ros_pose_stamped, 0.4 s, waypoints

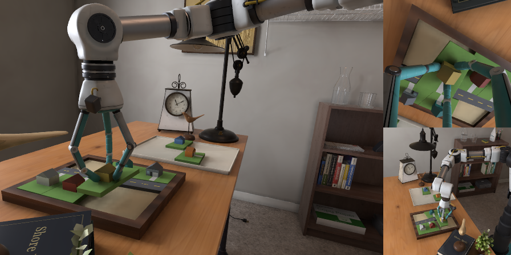R 557 -158 80, -2 -8 -100, 99 -14 0, 29, tips 0 -21 199, 19 11 199, -18 10 199. Base. Camera 312 265 297, 15 -96 -22, -98 -17 7
pose: {position: {x: 0.5573, y: -0.1585, z: 0.0803}, orientation: {x: 0.754, y: 0.655, z: -0.033, w: 0.026}}
gripper: {position: 0.0293}
thumb: {thumb_x: 0.0000, thumb_y: -0.0206, thumb_z: 0.1985}
index: {index_x: 0.0189, index_y: 0.0112, index_z: 0.1994}
middle: {middle_x: -0.0177, middle_y: 0.0104, middle_z: 0.1994}
base: {forward: 0.0000, left: 0.0000, turn_left: 0.000}

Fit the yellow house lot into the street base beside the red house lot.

pose: {position: {x: 0.5586, y: -0.1559, z: 0.0636}, orientation: {x: 0.752, y: 0.658, z: -0.029, w: 0.028}}
gripper: {position: 0.0150}
thumb: {thumb_x: 0.0000, thumb_y: -0.0171, thumb_z: 0.1976}
index: {index_x: 0.0095, index_y: 0.0080, index_z: 0.1970}
middle: {middle_x: -0.0085, middle_y: 0.0068, middle_z: 0.1967}
base: {forward: 0.0001, left: 0.0000, turn_left: 0.001}
